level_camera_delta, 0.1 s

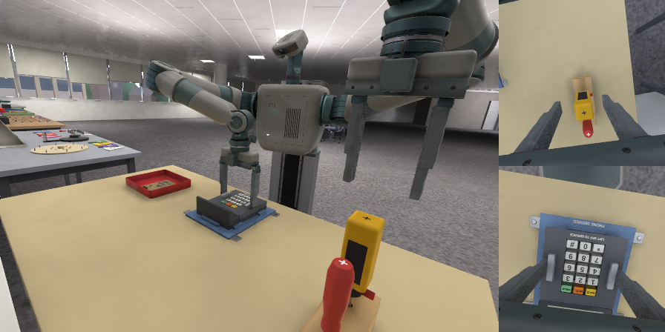R -23 322 736, 0 100 0, 77 0 -63, 125. L 197 102 319, 0 100 0, 74 0 -67, 77. Base. Camera 376, 1 27 96, 100 -5 0

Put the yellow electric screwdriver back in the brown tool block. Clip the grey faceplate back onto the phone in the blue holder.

R500499501500500500490 L500500500500500500500 B500500500
